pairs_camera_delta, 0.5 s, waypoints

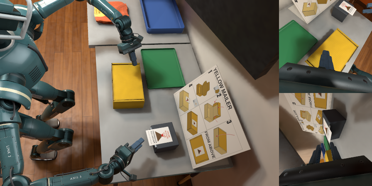R 2 223 982, 64 -42 65, -22 70 68, 30. L -26 -154 1144, 25 84 48, -80 46 -40, 0. Base. Camera 1060, 12 -52 -85

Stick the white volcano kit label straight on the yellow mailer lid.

R: position x=+21 y=+9 z=+32 rotation rx=+12.7 ry=+7.4 rz=-0.6 grip=-4 | L: position x=+0 y=+0 z=+0 | base forward=+0 left=+0 turn_left=+0.0
